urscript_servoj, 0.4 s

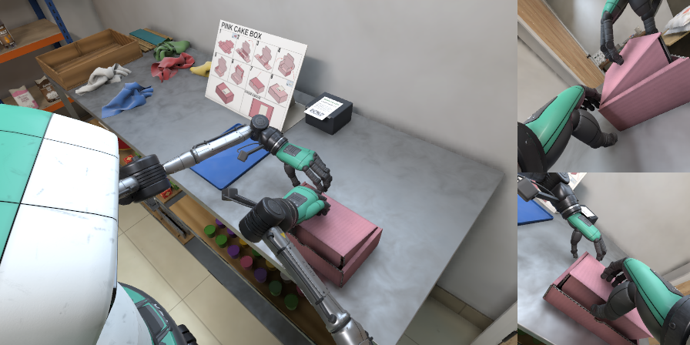R joints 57 21 -66 118 9 -93 65, 483 35 902, 23 3 -97, 97 11 23, 57, tips 15 10 125, 21 81 126, 4 83 125, -12 76 121, -28 78 109. L joints 61 27 -44 53 113 -73 -84, 605 106 841, 4 -46 -89, -8 88 -47, 62, tips 15 -8 125, 21 -86 125, 4 -86 125, -13 -86 122, -27 -88 110. Torso joints 224. Base. Camera 136 -258 1510, 45 55 -71, 70 -70 -10
servoj([0.9964, 0.3723, -1.1510, 2.0612, 0.1615, -1.6228, 1.1262]) # right
rq_move(104) # right
set_thumb([0.015, 0.010, 0.125]) # right
set_index([0.021, 0.081, 0.126]) # right
set_middle([0.004, 0.083, 0.125]) # right
set_ring([-0.012, 0.076, 0.121]) # right
set_little([-0.028, 0.078, 0.109]) # right
servoj([1.0696, 0.4788, -0.7741, 0.9172, 1.9760, -1.2825, -1.4599]) # left
rq_move(89) # left
set_thumb([0.015, -0.008, 0.125]) # left
set_index([0.021, -0.086, 0.125]) # left
set_middle([0.004, -0.086, 0.125]) # left
set_ring([-0.013, -0.086, 0.122]) # left
set_little([-0.027, -0.088, 0.110]) # left
set_torso([0.224])
set_base([0.000, 0.000, 0.0000])

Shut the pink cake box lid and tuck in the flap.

servoj([0.9596, 0.3692, -1.1581, 2.0943, 0.1868, -1.6678, 1.1334]) # right
rq_move(101) # right
set_thumb([0.015, 0.009, 0.125]) # right
set_middle([0.004, 0.082, 0.125]) # right
set_ring([-0.012, 0.082, 0.122]) # right
set_little([-0.028, 0.083, 0.109]) # right
servoj([1.0699, 0.4786, -0.7742, 0.9175, 1.9757, -1.2834, -1.4616]) # left
rq_move(90) # left
set_thumb([0.015, -0.008, 0.124]) # left
set_index([0.021, -0.085, 0.125]) # left
set_ring([-0.013, -0.087, 0.122]) # left
set_base([0.000, 0.000, -0.0003])
